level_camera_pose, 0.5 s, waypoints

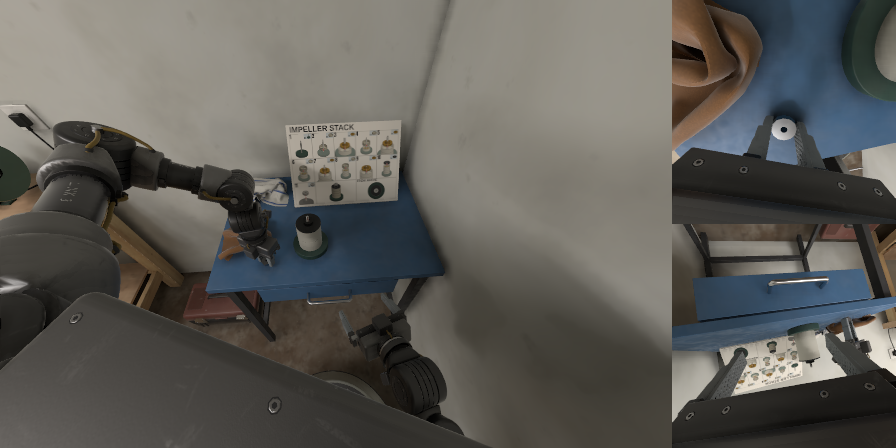R 73 586 210, -34 47 82, -92 0 -38, 110. L -225 638 381, 0 100 0, 91 0 -42, 30. Base. Head 18 50. Camera 1456, 0 77 64, 100 0 0
R518647303466547582408500462110 L444660345500600500591500458030 B500500500 E500500

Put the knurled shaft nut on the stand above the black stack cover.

R518647302 L457621352500600500591500458025
